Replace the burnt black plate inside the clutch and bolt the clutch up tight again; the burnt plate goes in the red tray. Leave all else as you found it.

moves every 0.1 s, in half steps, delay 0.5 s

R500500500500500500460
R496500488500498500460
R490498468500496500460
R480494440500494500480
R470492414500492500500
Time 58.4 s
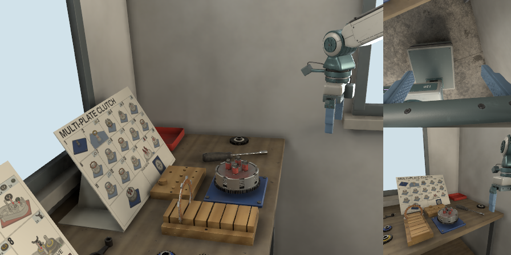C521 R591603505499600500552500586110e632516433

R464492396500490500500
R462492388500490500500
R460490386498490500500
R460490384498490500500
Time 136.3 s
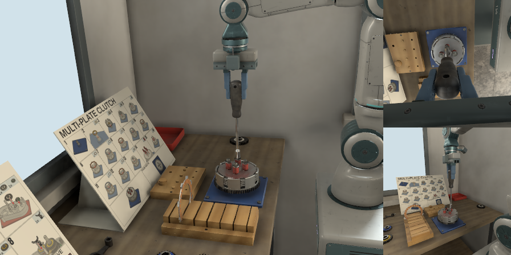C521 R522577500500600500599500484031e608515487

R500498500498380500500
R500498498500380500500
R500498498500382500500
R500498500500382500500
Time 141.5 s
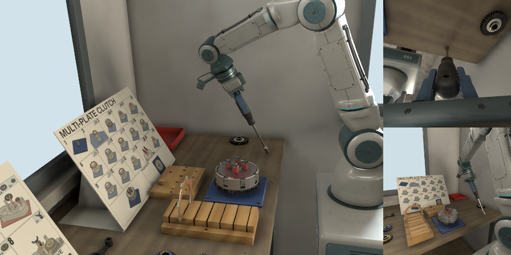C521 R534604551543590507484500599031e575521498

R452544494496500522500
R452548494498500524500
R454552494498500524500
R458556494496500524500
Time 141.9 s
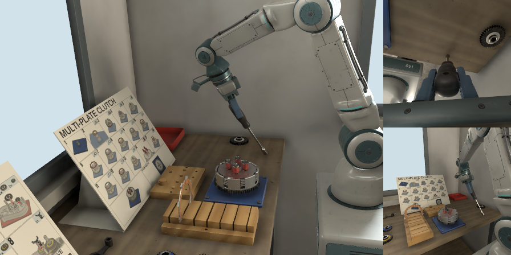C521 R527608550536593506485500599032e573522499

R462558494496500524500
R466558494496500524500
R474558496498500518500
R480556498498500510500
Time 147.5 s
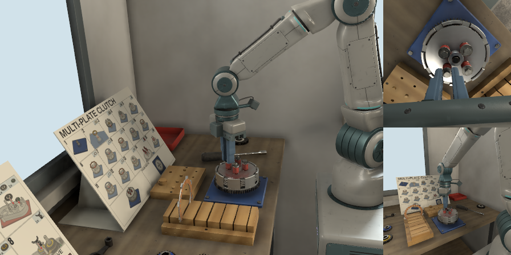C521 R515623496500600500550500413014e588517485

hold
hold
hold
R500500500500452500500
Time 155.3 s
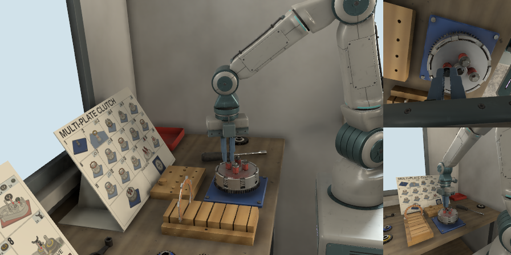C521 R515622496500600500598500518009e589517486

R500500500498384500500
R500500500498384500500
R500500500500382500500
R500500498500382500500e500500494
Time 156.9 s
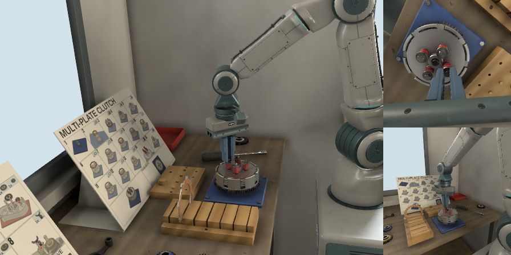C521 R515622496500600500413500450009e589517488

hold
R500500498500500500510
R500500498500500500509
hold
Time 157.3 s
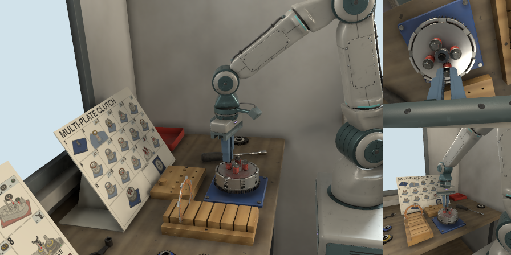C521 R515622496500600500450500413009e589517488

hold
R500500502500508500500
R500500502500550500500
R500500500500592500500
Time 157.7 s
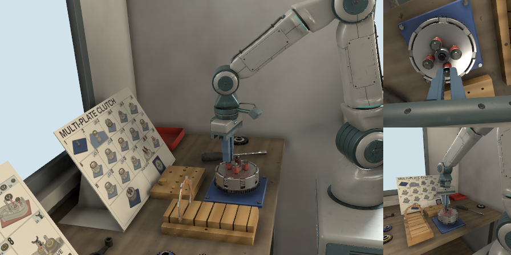C521 R515622496500600500451500413018e589517488

R500500500500612500500
R500500500500616500500
R500500500502618500500
R500500500502618500500
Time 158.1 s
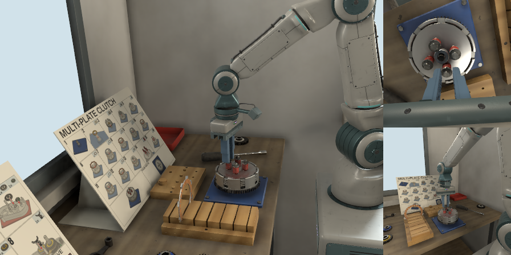C521 R515622496500600500445500416018e589517488

R500500500500616500500
R500500500500616502500
R500500500502618500500
R502500500502618500500
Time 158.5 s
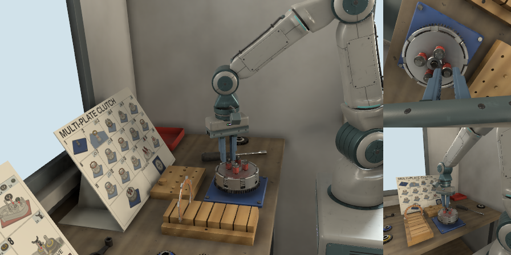C521 R515622496500600500401500484018e589517488

R500500500500616500500
R500500500500616502500
R500500500500618500500
R500500500500618500500
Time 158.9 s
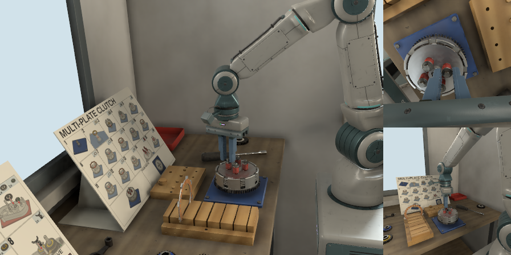C521 R515622496500600500424500565018e589517488

R500498500500616500500
R500500500502616500500
R500500500502618500500e500500490
R500500500500618502500
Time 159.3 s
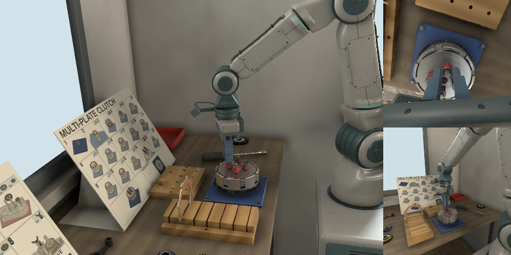C521 R515622496500600500501500600018e589517487

R500500500500616502500
R500500502500616500500
R500500500500616500500
R500500500502616500500
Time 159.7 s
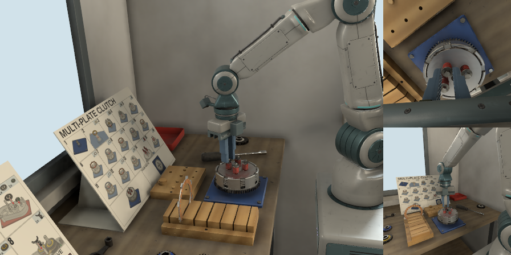C521 R515622496501600500578499563018e589517487

R500498500502618500500
R500500500500610502500
R500500500500568502500
R502500500500524500482
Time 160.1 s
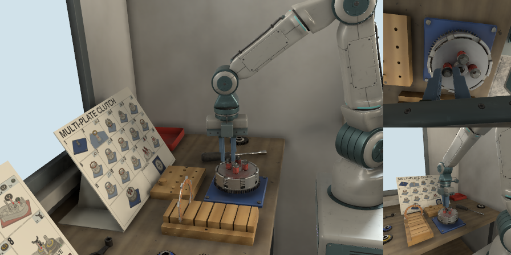C521 R515622496500600500598500481018e589517486

R500500500
R500500500500500500500
hold
R500500500500492500500
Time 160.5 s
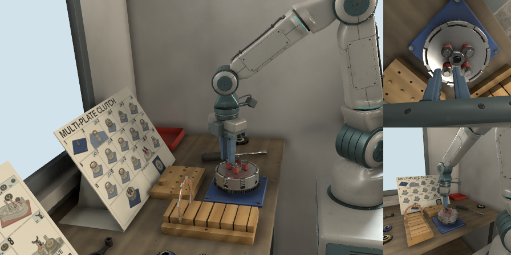C521 R515622496500600500554500416018e589517485

R500500500500452500500
R500500500500408500500
R500500500500386498500
R500500500500384498500
R500500500500384500500
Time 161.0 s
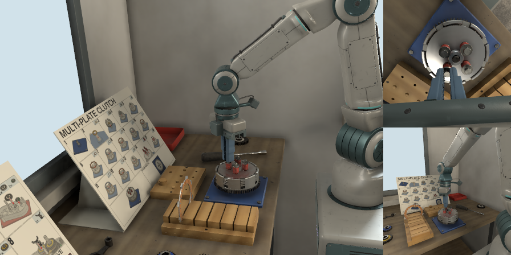C521 R515622496500600500550500414009e589517485

R500500500498382500500
R500500500498382498500
R500500500500384498500
R500500500500384500500
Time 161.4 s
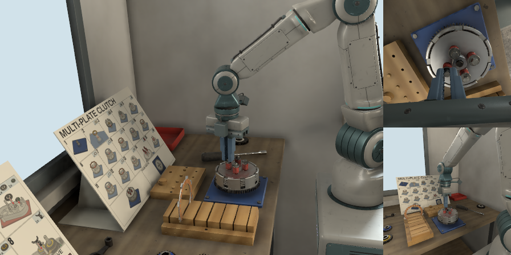C521 R515622496500600500589500454009e589517486

R500500500500382500500
R500500500500382500500
R500500500498384498500
R500500500500384498500
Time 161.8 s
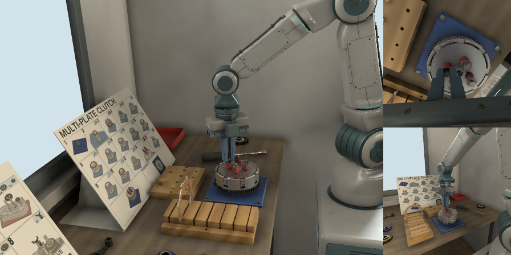C521 R515622496500600500592500539009e589517487

R500500500500382500500
R500500500498382500500
R500500498500384500500
R500500498500384500500
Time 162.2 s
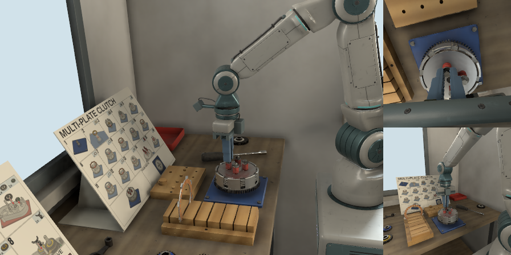C521 R515622496500600500529500596009e589517487

R500500498500382498500
R500500498498382498500
R500500498498384500500
R500500498498384500500e500500494
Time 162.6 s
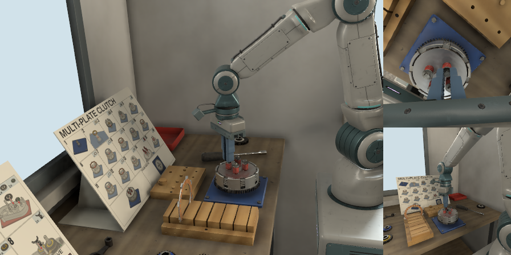C521 R515621496500600500446500584009e589517488

R500500498500382500500
R500500498500382500500
R500500498498392498500
R500500498498432498500
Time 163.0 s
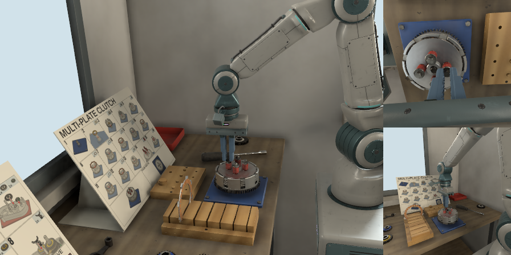C521 R515621496500600500401500512009e589517488

R500500498500474500500
hold
hold
R500500498498500500510
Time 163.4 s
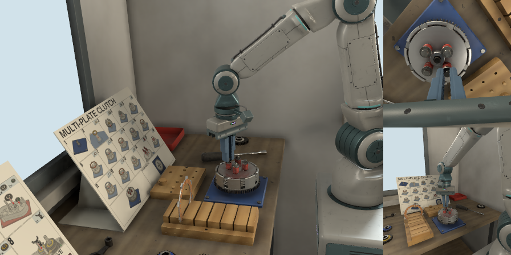C521 R515621496500600500427500432009e589517488

R500500498498500500509
R500500498500502500500
hold
R500500502500508500500
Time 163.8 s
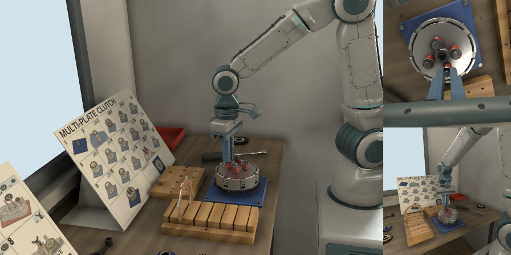C521 R515621496500600501451500413009e589517488

R500500502500548500500
R500500500500592500500
R500500500500614500500
R500500500502618500500
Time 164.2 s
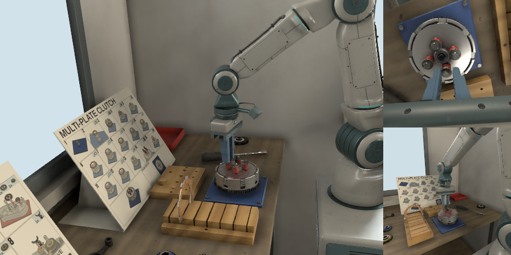C521 R515621496500600500451500413018e589517488

R500500500502616500500
R500500500500616502500
R502500500500618502500
R502500500500618500500
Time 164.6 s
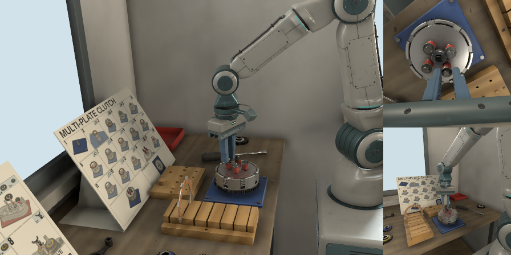C521 R515621496500600500424500435018e589517488

R500500500500616500500
R498500500502616500500
R500500500502616500500
R500500500500618500500
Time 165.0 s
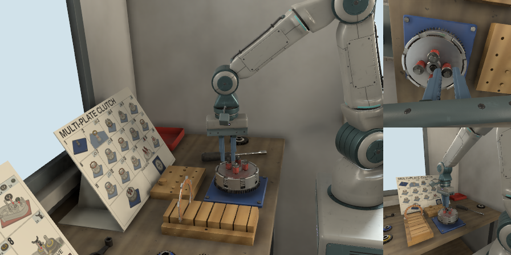C521 R515621496500600500401500516018e589517488

R500500502500618500500
R500500500500616500500
R500500498500616502500
R502500500500618502500
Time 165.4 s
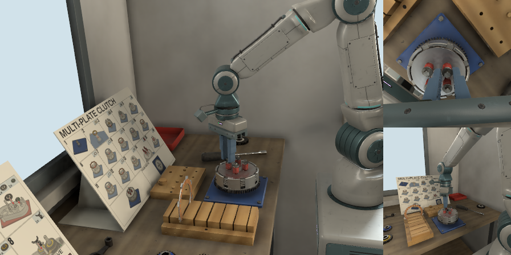C521 R515621496500600500449500586018e589517487

R502498502500618500500
R500498500500616500500
R498500500502616500500
R500500500502616500500
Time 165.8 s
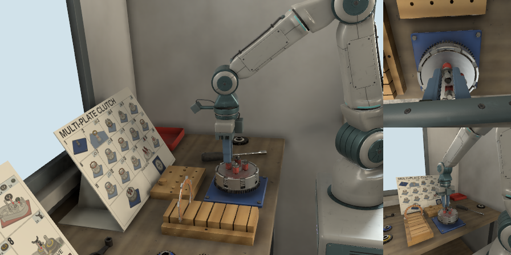C521 R515622496500600500533500594018e589517487

R500500500500616500500e500500490
R500500500500618502500
R500500500500618502500
R500500502500610500500
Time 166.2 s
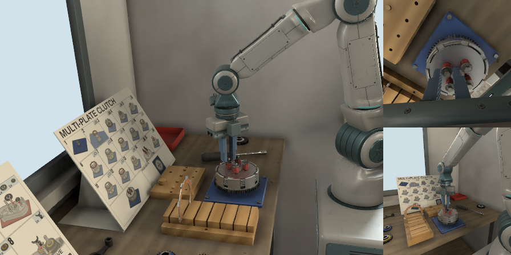C521 R515621496500600500594500535018e589517487

R500500500500568500500
R500500500502524500482
hold
R500500500
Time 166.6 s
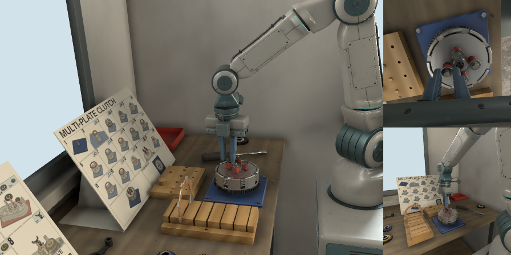C521 R515621496500600500587500451018e589517485

hold
R500500500500492500500
R500500500500454500500
R500500500498412500500
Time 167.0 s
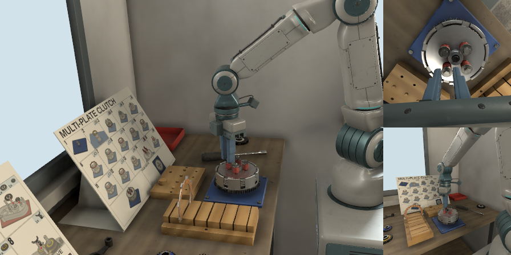C521 R515622496500600500550500414010e589517485

R500500500498392500500
R500500500500390500500
R500500500500390498500
R500500500500388498500
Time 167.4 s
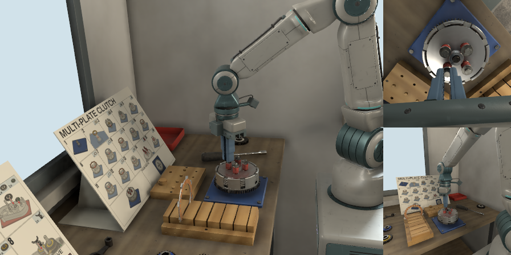C521 R515622496500600500556500417009e589517485

R500500500500388500500
R500500500498388500500
R500500500498388498500
R500500500500388498500
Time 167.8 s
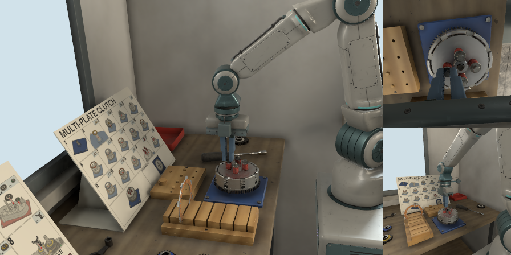C521 R515621496500600500598500481009e589517486

R500500500500388500500
R500500500500390500500
R500500500500390500500
R500500500500388498500
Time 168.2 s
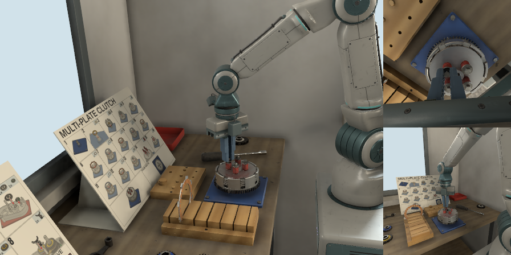C521 R515621496500600500580500560009e589517487

R500500500500388498500
R500500500498388500500
R500500498498388500500
R500500498500388500500
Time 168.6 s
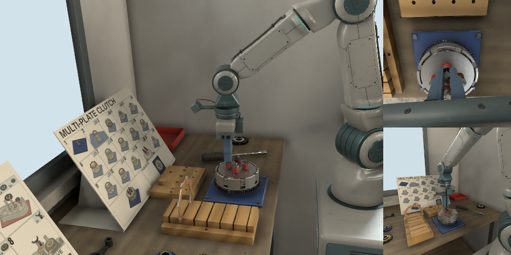C521 R515621496500600500500500600009e589517487

R500500498500388498500
R500500498500390498500
R500500498498390500500
R500500498498388500500
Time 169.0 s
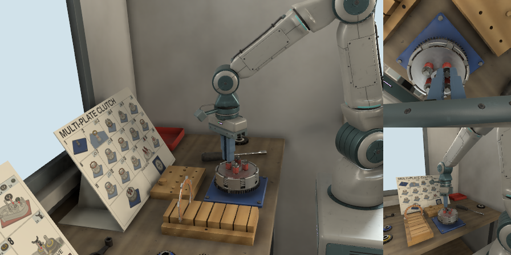C521 R515621496500600500433500574009e589517488

R500500498498388500500
R500500498500388498500
R500500498500388498500
R500500498498396500500
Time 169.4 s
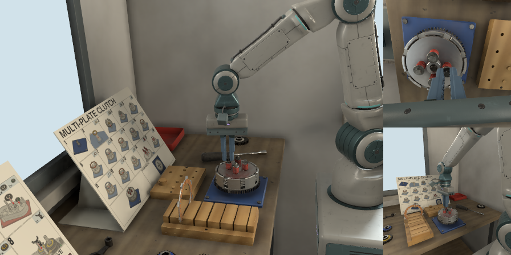C521 R515621496500600501400500501009e589517488

R500500500498434500500
hold
hold
hold
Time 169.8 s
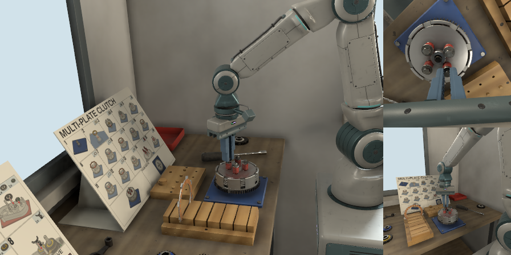C521 R515621496500600501432501426009e589517489

R500498500
R500494500
R500492500
hold
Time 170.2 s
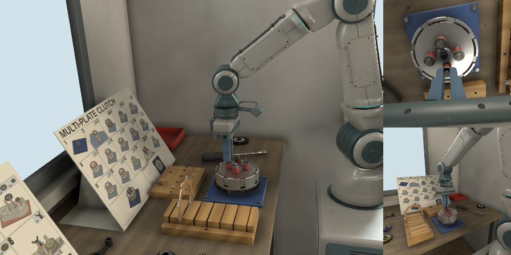C521 R515621496500600500466500406009e589517489

hold
hold
R500482500500512500500
R498466500500528500500
R492468502500560500500
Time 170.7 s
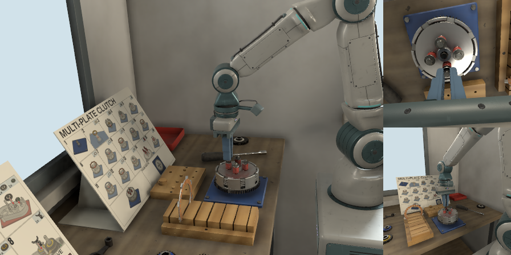C521 R515620496500600500466500406009e590517489

R482480502500588500500
R468498502500602500500
R460512504502604500500
R456522506502604500500
R454524506500604502500
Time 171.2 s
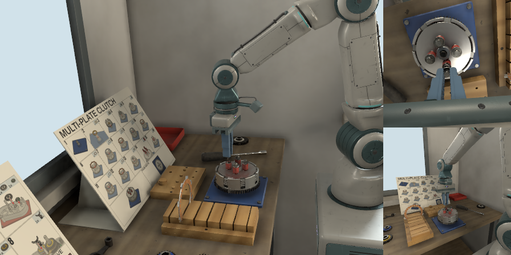C521 R515617496500600500457500410009e592517489

R454526506500606502500
R452526504502606500500
R452526506502606500500
R454524506500604502500e448522480
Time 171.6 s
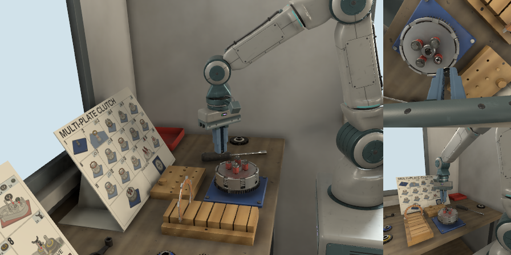C521 R509615496500600500408500460009e586518489

R456524506500604502500
R458526504500604500500
R466534504502602500500
R478540502502592502500
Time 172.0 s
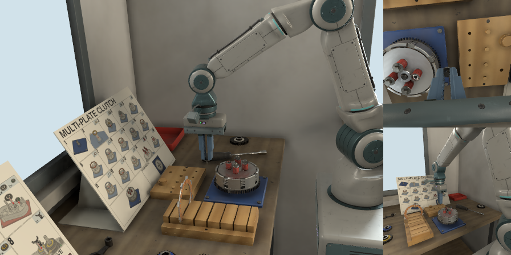C521 R498621497500600500407500537009e575521487

R492538500500558502500
R498532502
R502520502
hold
